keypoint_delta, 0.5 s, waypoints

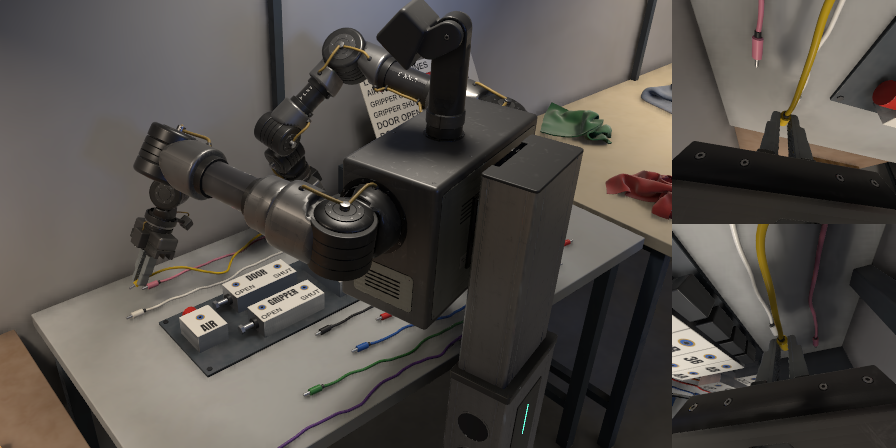R -44 924 1566, 36 89 28, -61 0 79, 12. L -425 922 1263, -37 89 -28, 65 3 -76, 12. Base. Camera 1002, 0 53 85, 100 0 0

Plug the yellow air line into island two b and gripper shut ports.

R604453491382524423396525404 L605456430599524607612524586
